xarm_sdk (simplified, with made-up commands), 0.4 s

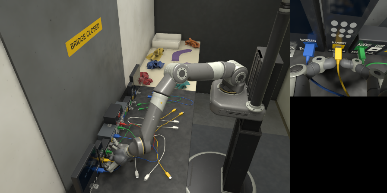R 667 496 42, 73 -4 -69, 2 -100 8, 8, tips 0 -18 159, 30 126 155, 0 13 161, -30 125 157. Camera 226 1206 1047, 24 -78 -58, -96 -27 -3
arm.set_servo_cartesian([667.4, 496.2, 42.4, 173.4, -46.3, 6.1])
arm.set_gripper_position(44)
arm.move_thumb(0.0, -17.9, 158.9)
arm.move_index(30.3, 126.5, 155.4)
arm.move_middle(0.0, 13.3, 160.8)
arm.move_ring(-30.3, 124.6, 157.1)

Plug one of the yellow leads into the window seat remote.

arm.set_servo_cartesian([685.6, 497.0, 44.0, 173.2, -46.5, 6.2])
arm.set_gripper_position(0)
arm.move_thumb(0.0, 1.3, 145.9)
arm.move_index(30.3, 126.0, 155.4)
arm.move_middle(0.0, -16.5, 139.3)
arm.move_ring(-30.3, 125.7, 155.9)
